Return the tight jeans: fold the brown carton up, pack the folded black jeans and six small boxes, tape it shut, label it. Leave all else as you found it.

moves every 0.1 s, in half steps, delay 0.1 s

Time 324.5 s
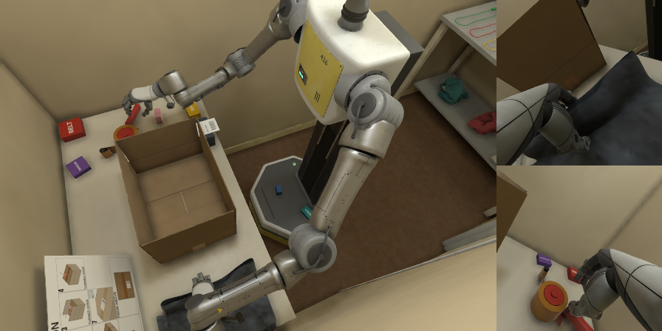C561 R387736445458591495410458488040t514522634i525578635m506579635r489580632e497721505 L471766272500600500537500407067t514479634i525396636m506395636r489402631e545690296

Li500504500m500505500r500505500
Li500504500m500505500r500505500
Lt500499500i500504500m500505500r500505500
Li500504500m500505500r500505500
Lt499504500i500504500m500505500r500505500
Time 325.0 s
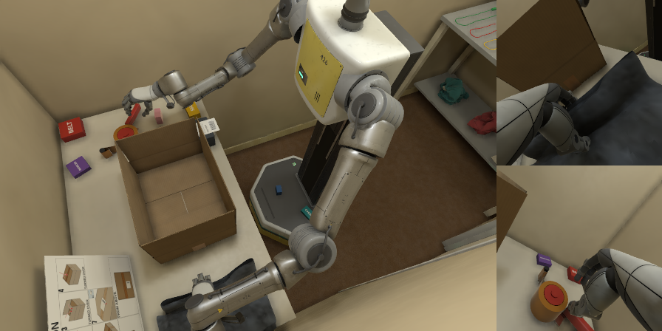C561 R387736445458591495410458488040t514522634i525578635m506579635r489580632e497721505 L471766272500600500537500407061t514479634i525402636m506403636r489410631e545690296

Li500504500m500505500r500505500
Li500504500m500505500r500505500
Li500504500m500505500r500505500
Lt500502500i500504500m500505500r500505500
Lt500501500i500504500m500505500r500505500
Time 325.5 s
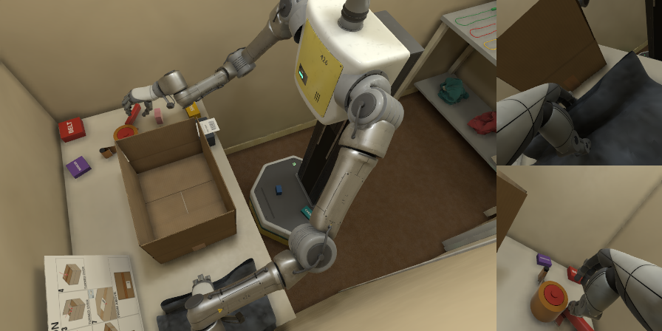C561 R387736445458591495410458488040t514522634i525578635m506579635r489580632e497721505 L471766272500600500537500407057t513483634i525408636m506410636r489418631e545690296

Lt500501500i500504500m500505500r499500500
Li500505500m500505500r500499500
Li500505500m500506500
Li500505500m500505500
Li500505500m500505500
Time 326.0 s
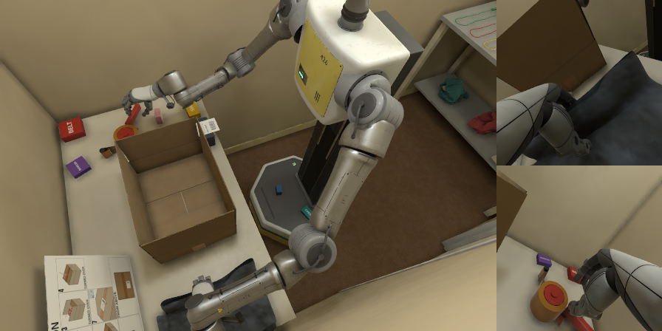C561 R387736445458591495410458488040t514522634i525578635m506579635r489580632e497721505 L471766272500600500537500407051t513484634i525415636m506419636r489419631e545691296

Li500501500m500506500
Lt500493499i500504499m500502499r500501500
Lt502476495i499513497m500506497r500503500
Lt504461489i499521495m500511496r500505499
Lt504462486i498521494m500512496r500506499
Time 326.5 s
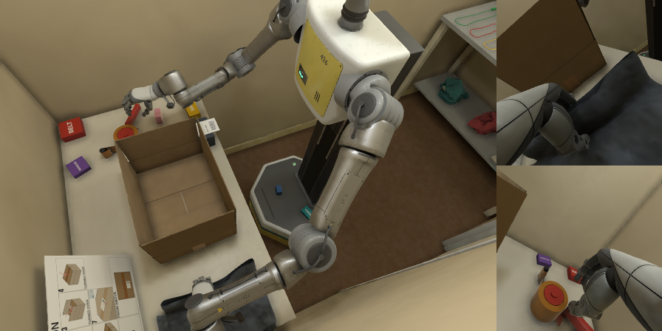C561 R386736445458591495410458488040t514522634i525578635m506579635r489580632e497721505 L471766273500600500537500407029t515470632i524425634m506424634r489421631e545691296

Lt502472488i498520494m500512496r500506499
L503496500t502473489i498523493m500516496r500505499
L506494495496500498500t502472488i498524492m500517495
L508496488493500498500t503470486i498525492m499517495
L510496484490498498500t503468485r500503500
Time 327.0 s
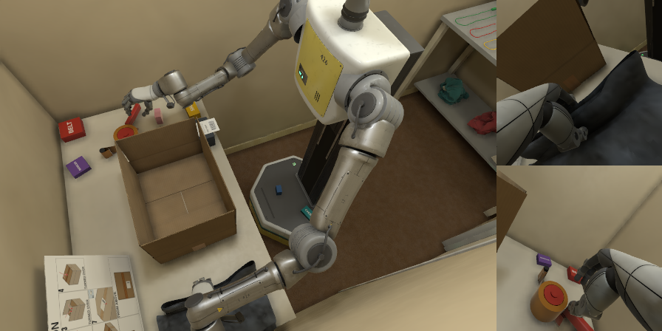C561 R387736445458591495410458488040t514522634i525578635m506579635r489580632e497721505 L472766272501600499537498407019t516463632i524428634m507428635r489426630e545690295

L510496481489498496500t503468484m499516495
L512496477489500496500t503468484
L511498476489500496500t503468484r500503500
Lt503468484
Lt503468484r500505499
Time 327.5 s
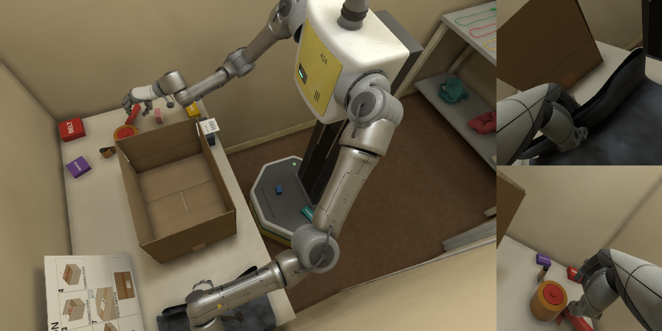C561 R386737445458591495410458488040t514522634i525578635m506579635r489580632e497721505 L472765270503600493537492407019t516463632i524428634m506428635r489427631e546690294

Lt503468484
Lt503468484
L509502485t503467484
Lt503467484
Lt503467484
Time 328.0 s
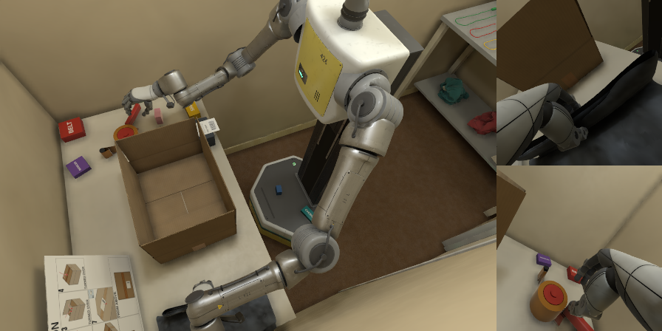C561 R386737445458591495410458488040t514522634i525578635m506579635r489580632e497721505 L473765269503600493537493407019t516464632i524428634m506428635r489428631e546690294

Lt503467483
Lt503467483
L509502485t503467483
L508502488t503467483
L504496499500498500500t503467483
L499490508503498500500t503467483
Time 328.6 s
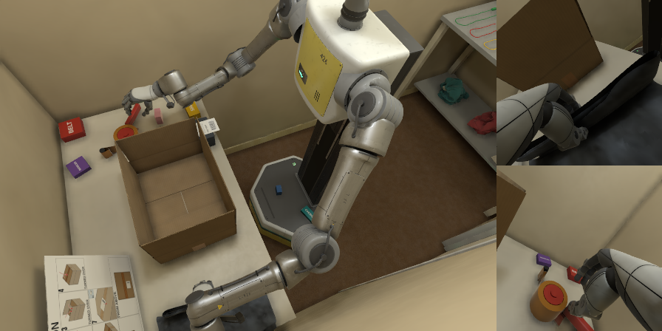C561 R386737445458591495410458488040t514522634i525578635m506579635r489580632e497721505 L473765269503600493537492407019t516464633i524428634m506428635r489428631e547690294

L499476511504498502500t504467483
L500462510504500502500t504467483i498522492r500505499
L501452507504500502500t504466483
L499450508505500503500t504466483
L499444508505500503500t504466483r500505499
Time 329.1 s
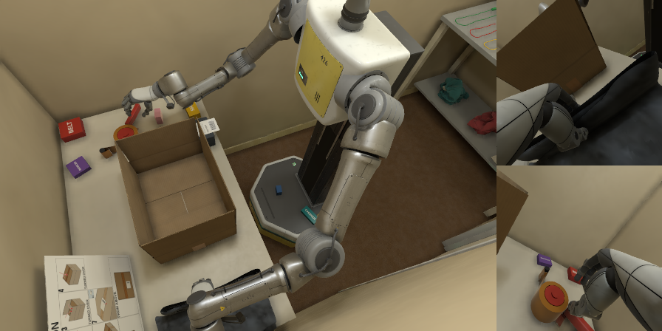C561 R387736444458591495410458488040t514522634i525578635m506579635r489580632e497721505 L472759271501600497537497407019t516465632i523430635m506430635r489429631e550689292

L499436508504498502500t504466483e509480482
L499428508504498502500t504466483e509476480
L499422508504500502500t504466483r500505499
L499418508504500502500t504466483
L498416510504500502500t504466483
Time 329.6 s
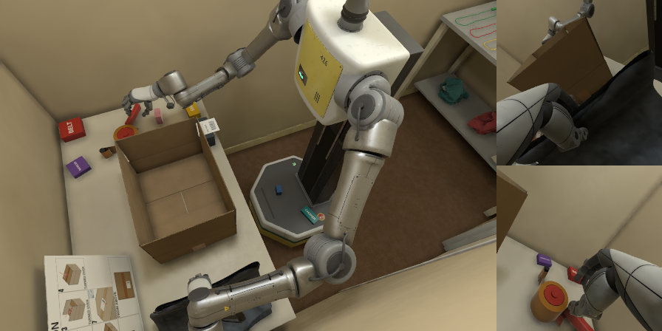C561 R387736444458591495410458488040t514522634i525578635m506579635r489580632e497722505 L471742273500600501537501407019t516464632i523430635m506430635r489429631e554685288

L499420511t504466483r500506498
L499420508504500502500t503466483
L499418508t503466483
L499416508t503466483
L499416511503500500500t503466483
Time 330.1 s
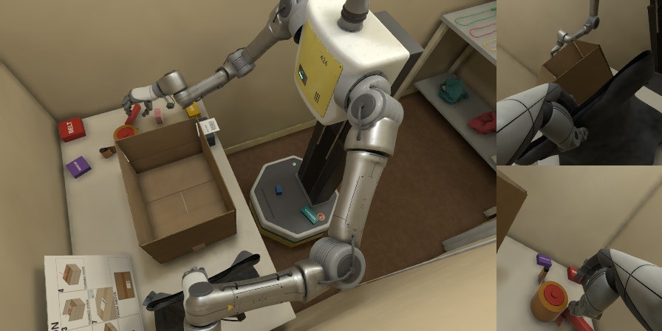C561 R386736444458591495410458488040t514522634i525578635m506579635r489580632e497722505 L471722274498600503537504407019t516465632i523430635m506430635r488430631e556678284

L500424510t503466483
L501454507503500500500t503466483
L501480504t503466483
Lt503466484
Lt503466484
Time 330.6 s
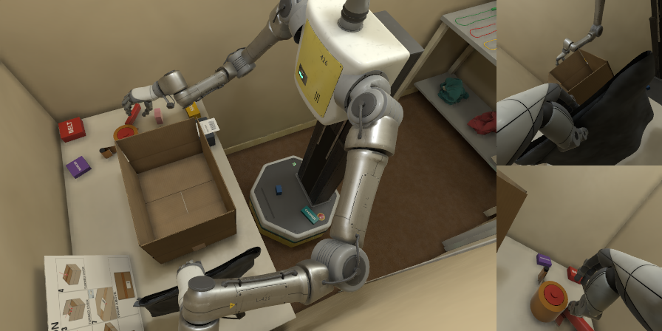C561 R387736445458591495410458488040t514522634i525578635m506579635r489580632e497722505 L470708276498600505537505407019t516465632i523430635m506430635r488430631e556673282

Lt503466483
R503488503e495488497 L503482503t503466483e494484499
R503470503e495470497 L503466503t503466484e494466499
R503454503e495458497 L503448503t503466484e494454499
R503446503e493456495 L504442505t503466484e493452501
